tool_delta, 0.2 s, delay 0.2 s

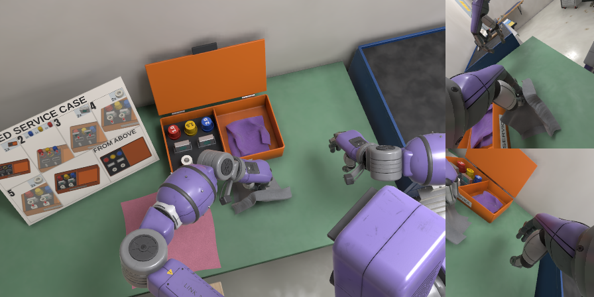R 290 1157 493, 0 100 1, -33 -1 94, 45, tips 15 17 124, 23 77 125, 6 77 125, -10 40 66. L 64 1216 433, 1 100 0, -97 1 -25, 0, tips 15 -42 122, 21 -54 125, 4 -51 124, -13 -48 122. Base. Camera 1300, -2 91 41, 100 3 0

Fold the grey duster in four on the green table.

R500500500t500500500i500500500m500500500r500500500 L500500491500500500500t503484493i500511496m501503499r500500500 B500500500
